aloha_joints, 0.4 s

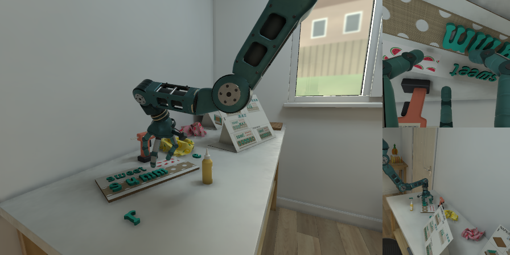R joints -23 24 76 -33 -108 -56, 525 129 60, 26 10 -96, 22 96 16, 76, tips 0 -46 153, 40 23 152, -40 23 152. Torso joints 743. Base. Camera -29 463 287, 72 -67 -19, -68 -73 -3
[-0.409, 0.427, 1.319, -0.578, -1.886, -0.980, 0.51, 0.000, -0.046, 0.153, 0.040, 0.023, 0.152, -0.040, 0.023, 0.152, 0.743, 0.000, 0.000, 0.000]

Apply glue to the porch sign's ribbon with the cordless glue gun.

[-0.300, 0.262, 1.581, -0.335, -1.738, -0.538, 0.52, 0.000, -0.047, 0.153, 0.040, 0.023, 0.152, -0.040, 0.023, 0.152, 0.743, 0.000, 0.000, 0.000]
